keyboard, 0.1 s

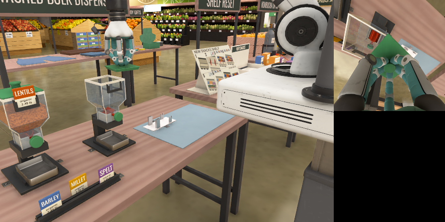R -178 151 948, 2 100 0, 91 -1 41, 17, tips 0 -17 146, 17 -5 146, 10 14 146, -9 13 146, -15 -5 146. Base. Camera 480, 0 36 93, 100 1 0

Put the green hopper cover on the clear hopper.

> a13 r4 s15 q3 x15
